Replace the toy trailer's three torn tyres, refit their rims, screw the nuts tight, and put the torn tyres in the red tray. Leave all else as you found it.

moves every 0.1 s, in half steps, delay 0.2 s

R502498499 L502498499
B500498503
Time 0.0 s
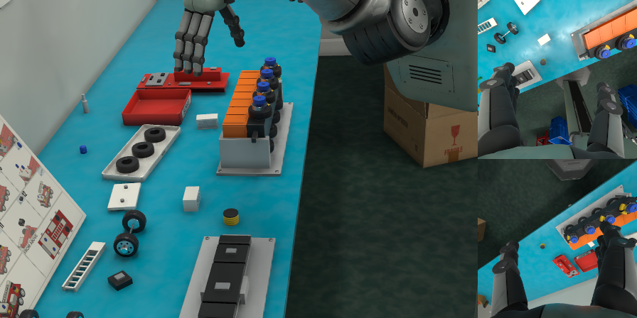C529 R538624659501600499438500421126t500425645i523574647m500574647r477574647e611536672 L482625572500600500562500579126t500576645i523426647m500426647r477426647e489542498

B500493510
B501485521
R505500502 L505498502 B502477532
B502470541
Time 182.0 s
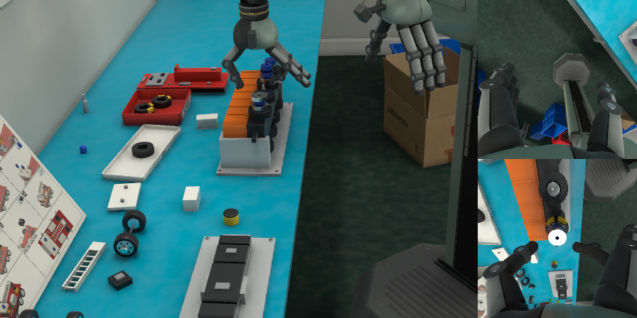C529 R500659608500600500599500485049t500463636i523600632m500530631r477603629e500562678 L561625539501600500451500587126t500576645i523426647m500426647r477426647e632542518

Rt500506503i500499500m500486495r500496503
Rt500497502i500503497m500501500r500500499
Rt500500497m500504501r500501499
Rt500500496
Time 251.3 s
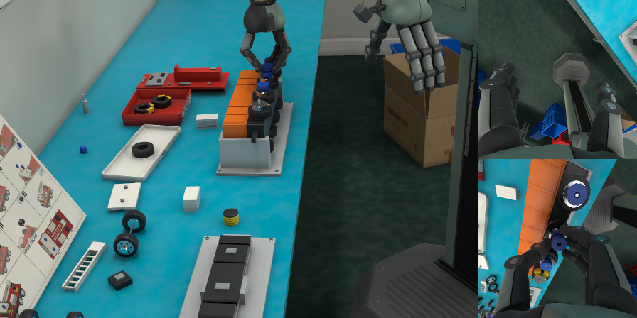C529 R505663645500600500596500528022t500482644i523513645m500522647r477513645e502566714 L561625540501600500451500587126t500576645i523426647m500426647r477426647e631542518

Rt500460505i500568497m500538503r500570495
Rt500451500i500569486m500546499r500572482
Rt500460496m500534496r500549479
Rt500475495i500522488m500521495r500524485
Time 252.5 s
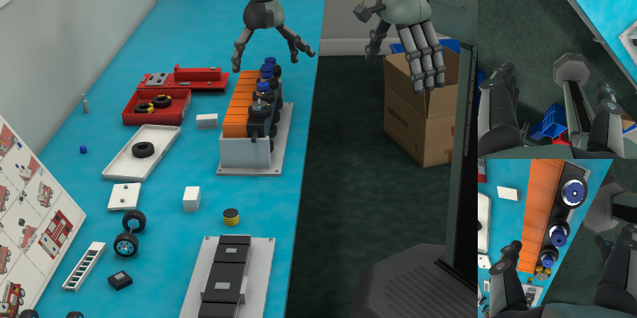C529 R505660643500600500598500522114t500433645i523599632m500564647r477602629e503564713 L561625540501600500451500587126t500576645i523426647m500426647r477426647e632542518

R489496412500526500500t500507500m500489500e486484407
R488500401500530500500t500506500m500489500
R489498403500530500500t500506499m500489499
R493498415498526501500t500507499m500489495
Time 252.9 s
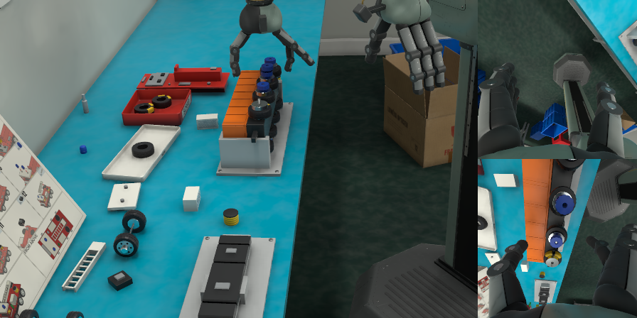C529 R502659626500600500600500503092t500442646i523599632m500552647r477602629e500561695 L561626539501600500451500587126t500576645i523426647m500426647r477426647e631542518

R495500434498520501500t500508500m500489491
R496508455498514501500t500508500m500489487
R496518473498510501500t500509497m500490488
R497520488t500509494m500490492
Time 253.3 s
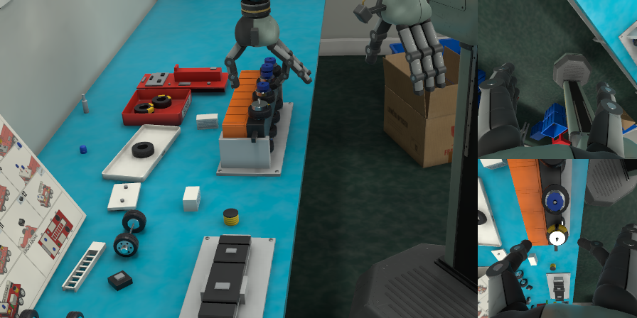C529 R501660610500600501599500487070t500449645i523599632m500537638r477602629e499562680 L561625539501600500451500587126t500576645i523426647m500426647r477426647e632542518

R500516500t500509491m500496497
R502508504t500509488m500497499
Rt500510488m500498500
Rt500510492
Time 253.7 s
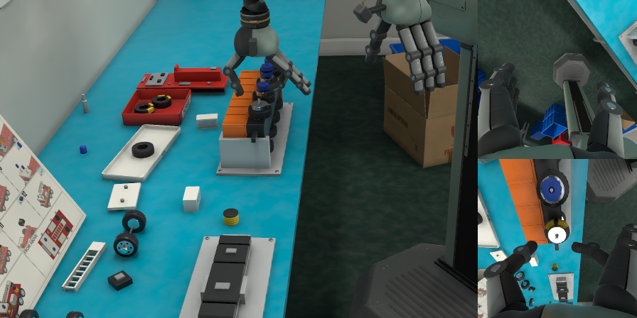C529 R500663608500600500599500485050t500461637i523599632m500529631r477602629e498565677 L561625539501600500451500587126t500576645i523426647m500426647r477426647e632542518

Rt500504500m500497499
Rt500499505i500501499m500493498r500497503
Rt500496501i500503497m500499500r500501500
Rt500501498m500501501
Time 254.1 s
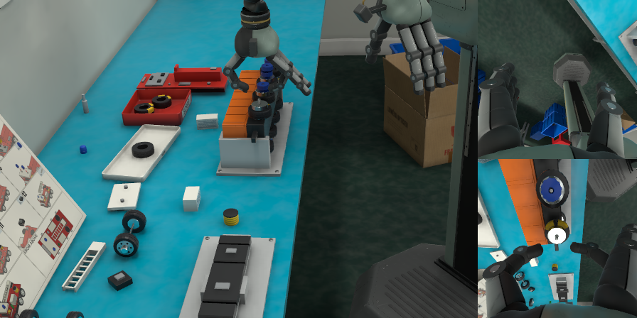C529 R500663608499600500599501485039t500469631i523599632m500525630r477602629e498565678 L561625539501600500451500587126t500576645i523426647m500426647r477426647e632542518

Rm500503501r500501499
R501500502t500503498
R501510502t500502499
R502522504t500503499m500499499e498508492
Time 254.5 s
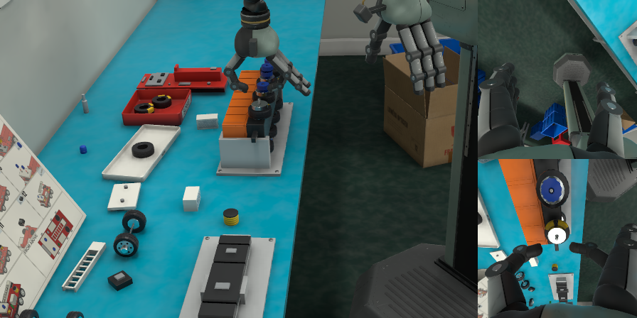C529 R500663608499600500599501485039t500469630i523599633m500526631r477601630e498565678 L561625539501600500451500587126t500576645i523426647m500426647r477426647e632542518

R502532504m500501500r500502498
R503534501
R501528502t500501500m500501500
R501518502t500502500m500498500r500502498
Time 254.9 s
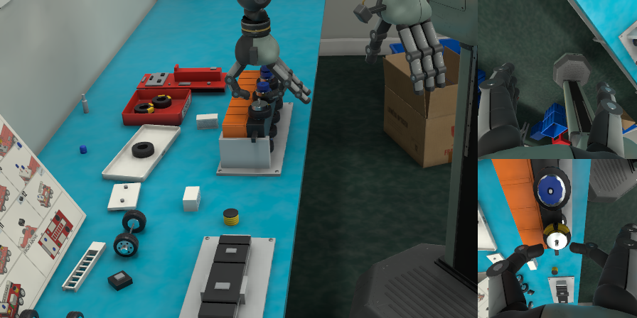C529 R500670609499600500599501485037t500471629i523599633m500526630r477601631e497568676 L561625539501600500451500587126t500576645i523426647m500426647r477426647e632542518

Rt500505500m500495500
Rt500502499m500496499r500501499
Rt500501500m500499500r500502498
R501500502t500501499m500497499
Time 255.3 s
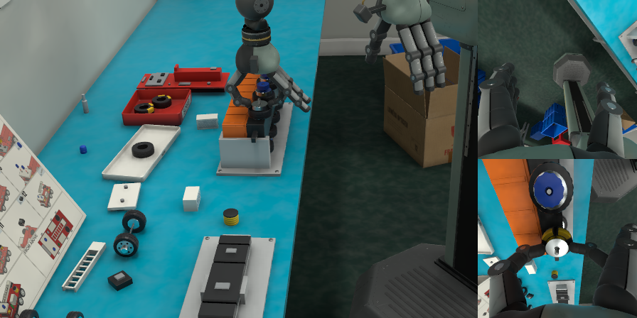C529 R500673609499600500599501485033t500474629i523599633m500524630r477600631e497569676 L561625539501600500451500587126t500576645i523426647m500426647r477426647e632542518

R501504502t500505498i500501499m500491497r500499500
R501506502t500508497i500497502m500486494r500496503
R501506502t500508497i500495504r500494505
R501504502t500509497i500495504m500486495r500495504
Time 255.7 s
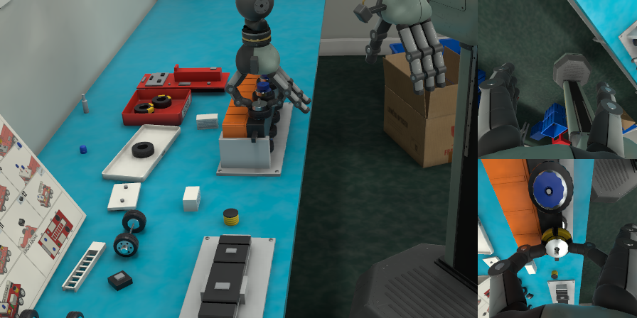C529 R500673609499600500599501485030t500474628i523597634m500522629r477596635e497570676 L561625539501600500451500587126t500576645i523426647m500426647r477426647e632542518

Ri500497502m500487495r500497502
Ri500498502r500497502
Ri500498501
Ri500498501r500497502
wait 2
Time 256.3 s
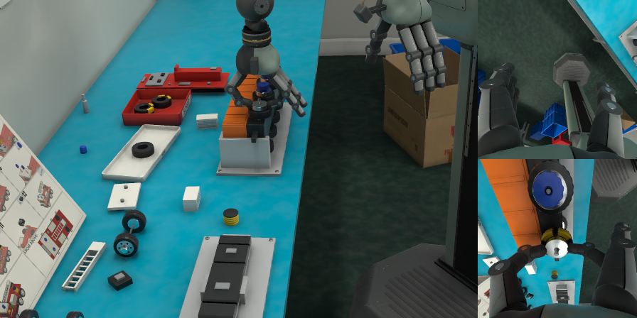C529 R500673609499600500599501485029t500475628i523589640m500522629r477590639e497570676 L561625539501600500451500587126t500576645i523426647m500426647r477426647e632542518

R501496502
R501490502
R501488502
R504488503
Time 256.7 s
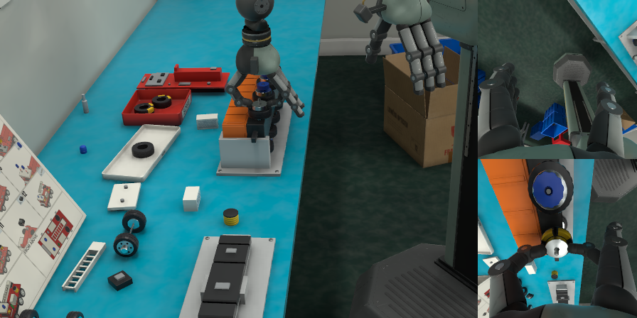C529 R500673609499600500599501485029t500475628i523584643m500522629r477587641e497569676 L561626539501600500451500587126t500576645i523426647m500426647r477426647e632542518

R504490503
R501496502
hold
hold
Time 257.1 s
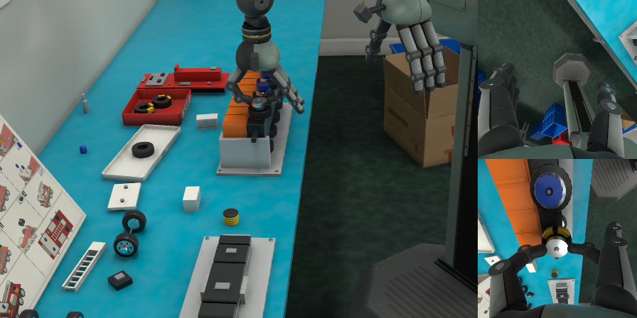C529 R500671609499600500599501485029t500475628i523584643m500522630r477587641e497568676 L561625539501600500451500587126t500576645i523426647m500426647r477426647e632542518

hold
R501484502
R503470505
R503466516
R506472531
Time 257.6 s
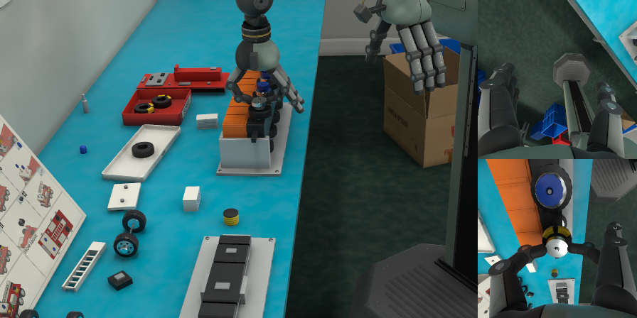C529 R500669608499600500599501485029t500475628i523584643m500522630r477587641e497567677 L561625539501600500451500587126t500576645i523426647m500426647r477426647e632542518

R507482552
R511494570e501494562
R511498570e502496561
R510502557e502502550
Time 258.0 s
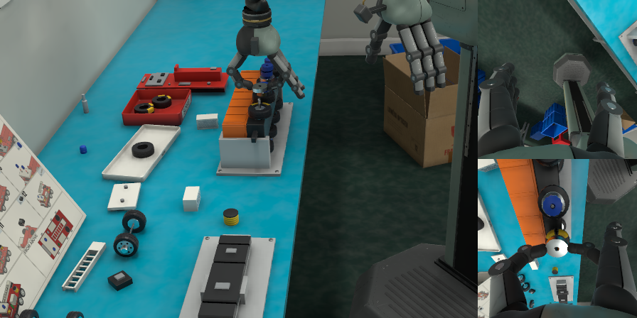C529 R502664617499600500599501485029t500475628i523584643m500522630r477587641e498565688 L561626539501600500451500587126t500576645i523426647m500426647r477426647e632542518

R506508537502500499500
R502514519
R501516506
R501512502
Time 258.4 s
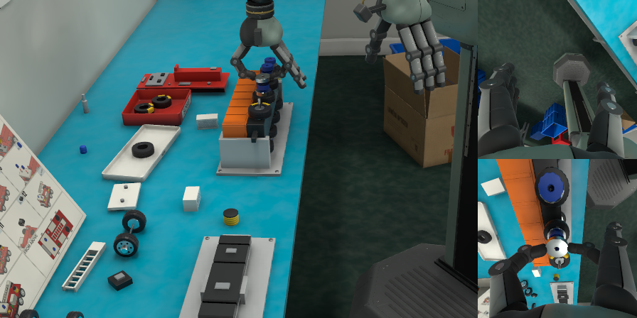C529 R503665627500600500599500485029t500475628i523584643m500522630r477587641e498566695 L561625540501600500451500587126t500576645i523426647m500426647r477426647e632542518

R503506501
hold
hold
hold
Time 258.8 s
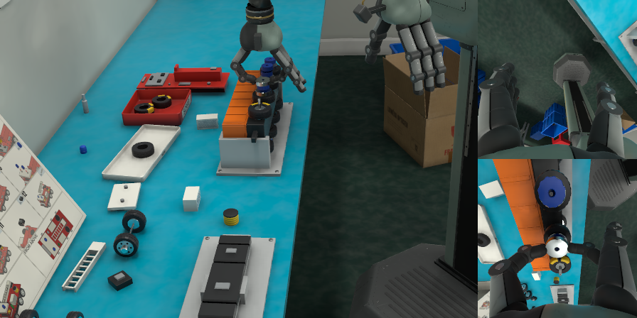C529 R503667627500600500599500485029t500475628i523584643m500522630r477587641e498567695 L561625539501600500451500587126t500576645i523426647m500426647r477426647e632542518

Rt500506500m500489498r500499501
Rt500497509i500501499m500503510r500496502
Rt500475519i500496502m500525519r500495503
Rt500455517i500492503m500546516r500490505
Rt500458509i500495501m500546506r500496501
Rt500469500i500496501r500498500
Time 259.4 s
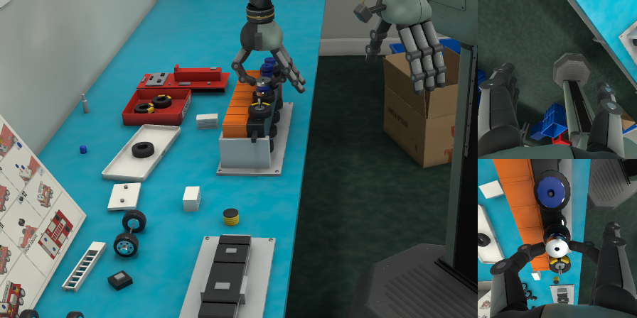C529 R503668628500600500599500485054t500464642i523579646m500536645r477581645e498567695 L561625539501600500451500587126t500576645i523426647m500426647r477426647e632542518

Rt500485497i500497500r500500499
Ri500503497m500504499r500500499
Rt500497499i500506496r500503498
R501492502t500502499i500502496m500496500r500500497
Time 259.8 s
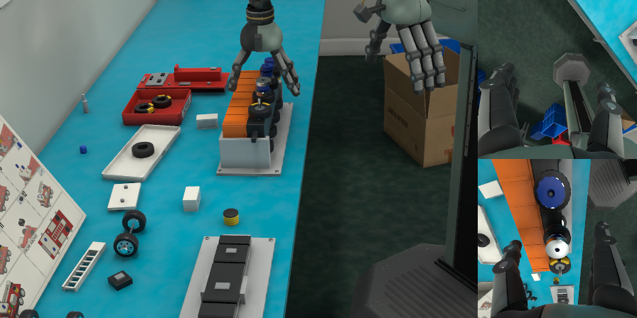C529 R503668627500600500599500485126t500426646i523568651m500573647r477572649e498567695 L561625539501600500451500587126t500576645i523426647m500426647r477426647e632542518

R501482502t500506499i500497497m500492500r500497496
R502468499t500509500i500492499m500489500r500493497
R501458493t500510499i500491499m500489500r500494497
R498462477t500510500i500490500m500489500r500493499
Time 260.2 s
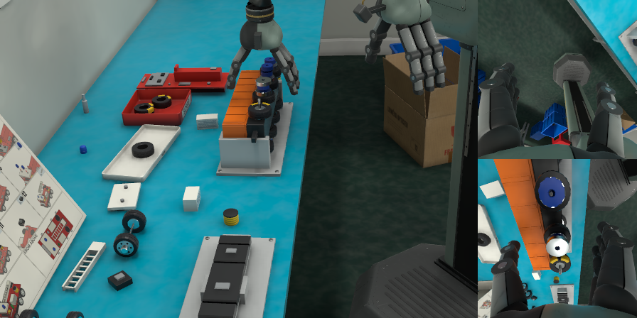C529 R503665627500600500599500485121t500430645i523568647m500568647r477566648e498565696 L561625539501600500451500587126t500576645i523426647m500426647r477426647e632542518

R495478456t500508500i500490500m500489500r500492500
R492492442t500507500i500489500m500489500r500490500
R491498435t500506500i500489500m500489500r500489500e502494435
R493502444t500507500i500489500m500489500r500489500e503496441
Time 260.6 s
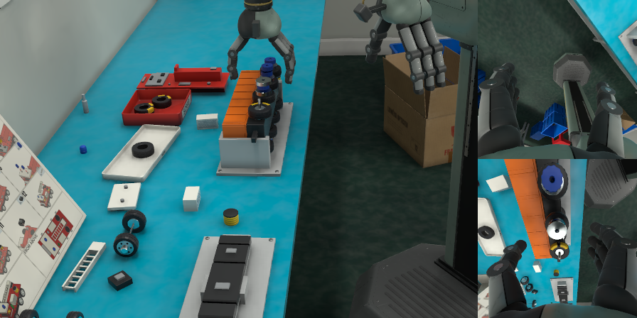C529 R502659621500600500599500485097t500440645i523556647m500554647r477558647e499562688 L561625540501600500451500587126t500576645i523426647m500426647r477426647e632542518

R495506458t500507500i500489500m500488500r500489500
R500510476t500508500i500490500m500495500r500489500
R500512491t500509500i500496500m500495500r500495500
R500510500t500510500i500496500m500497500r500495500
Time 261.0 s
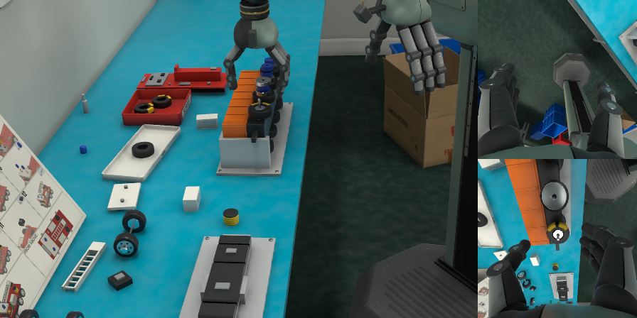C529 R500660609500600501599500485077t500447646i523543647m500541647r477545647e499562678 L561626539501600500451500587126t500576645i523426647m500426647r477426647e632542518

Rt500510500r500497500
R502500504t500500499r500498500
Rt500504499i500495499m500495499r500494499
Rt500501500i500499500m500499500r500499500
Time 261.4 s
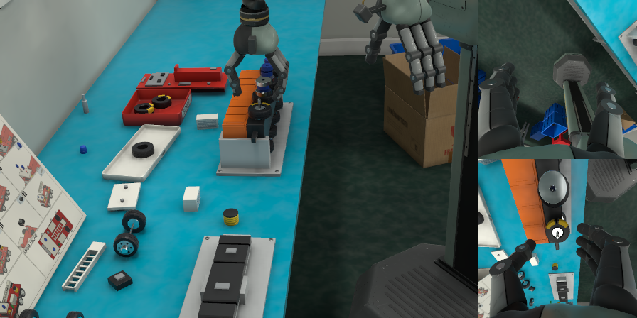C529 R500662608500600500599500485064t500457646i523538647m500538647r477539647e499563678 L561625539501600500451500587126t500576645i523426647m500426647r477426647e632542518

Rt500501500
Rt500506499i500498500m500499500r500498500
Rt500501500i500501500m500501500r500501500
Rt500502500i500500499r500499500
R501506502t500501500i500502500r500501500
R501518502r500501500
R501532502
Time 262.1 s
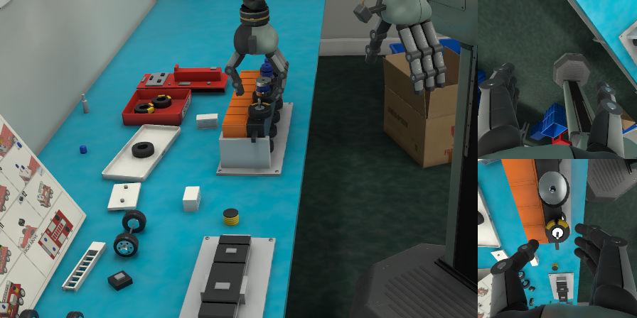C529 R500662608500600500599500485059t500460645i523536646m500537646r477536647e499564678 L561625539501600500451500587126t500576645i523426647m500426647r477426647e632542518

R499540503
R501538502t500503500i500496500m500497500r500496500
R501528502t500505500i500495500m500495500r500495500
R502516504i500495500r500495500
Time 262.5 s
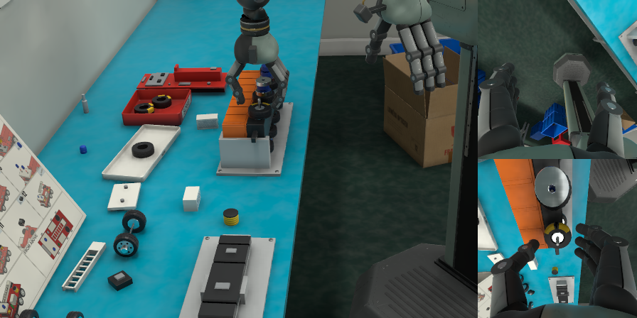C529 R500669609500600500599500485059t500460645i523537647m500537646r477537647e497568676 L561625539501600500451500587126t500576645i523426647m500426647r477426647e632542518

Rt500505500i500495500m500495500r500495500
Rt500505500i500495500m500501500r500495500
Rt500505500m500501500
Rt500501500i500499500m500499500r500499500
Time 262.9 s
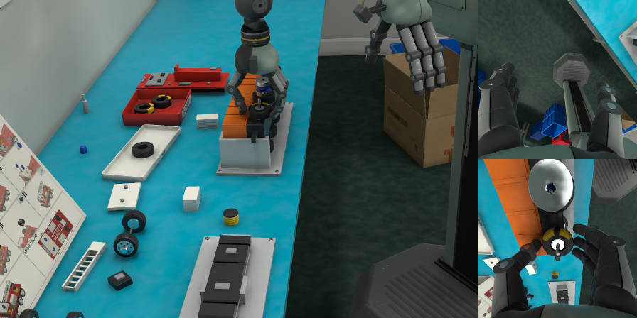C529 R500673609500600500599500485051t500465645i523532647m500533647r477531647e497570676 L561625539501600500451500587126t500576645i523426647m500426647r477426647e632542518

Rt500506499i500498499m500494499r500498499
Rt500511498i500495499m500491499r500495499
Rt500515496i500493498m500489498r500493498
hold
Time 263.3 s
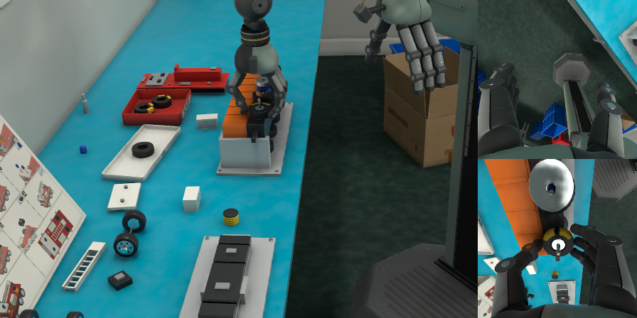C529 R500673609500600500599500485048t500468645i523528646m500534647r477527646e497569676 L561625539501600500451500587126t500576645i523426647m500426647r477426647e632542518

R503498501500496500500t500516496i500494499m500486498r500493499
R503496501500470500500t500515496
R502496499500434500500i500496499r500494499e508480494
R502494499500414500500t500514497i500497500r500495499
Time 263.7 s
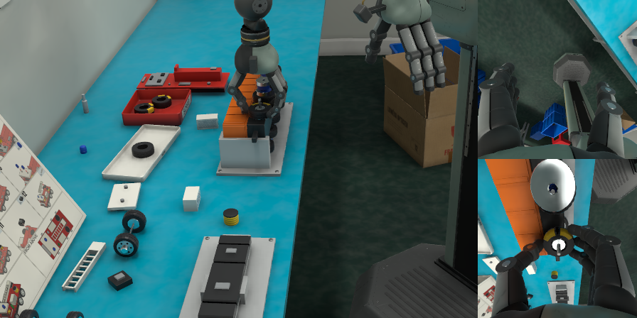C529 R500673609500600500600500493047t500469645i523524646m500534647r477525646e497569676 L561625539501600500451500587126t500576645i523426647m500426647r477426647e632542518

R502494499500410500500t500512497m500487498r500496499
R503494501500412500500i500498500m500488498
R503494501498410501500t500511497r500497499
R503494501500410500500t500510498m500489498e511478490
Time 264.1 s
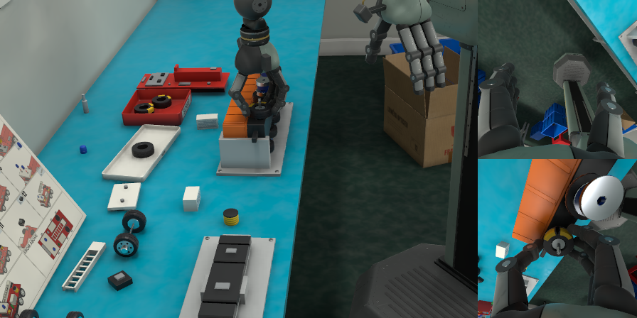C529 R500672608500600500583500555047t500469645i523525646m500534647r477525646e499565674 L561625539501600500451500587126t500576645i523426647m500426647r477426647e632542518

R504494500501410502500i500499499
R504494500501410502500
R503492501500410500500
R504492503500410500500i500498500e500500500
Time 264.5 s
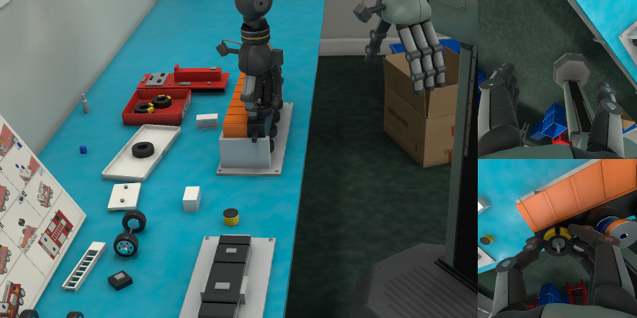C529 R500671608500600500530500595047t500469645i523525646m500534647r477525646e501560673 L561625539501600500451500587126t500576645i523426647m500426647r477426647e632542518

R504494503500412500500
R504494503500412500500t500511498
R504494503500410500500e500500500
R504494503500410500500
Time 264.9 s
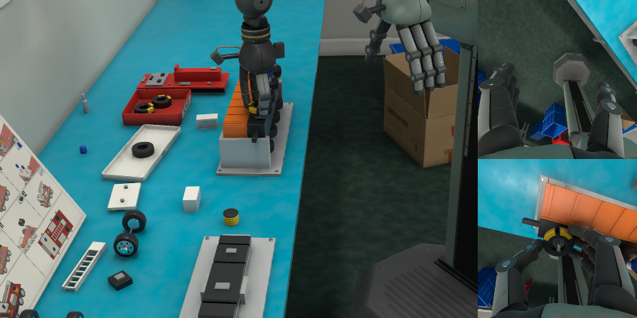C529 R500671608500600500464500593047t500469645i523525646m500534647r477525646e502559673 L561625539501600500451500587126t500576645i523426647m500426647r477426647e632542518

R504494503500412500500t500510498
R504492505501412502500t500509498r500498500e498502501
R503492505500410500500i500499500m500490498e497506504
R502494504500410500500t500508498
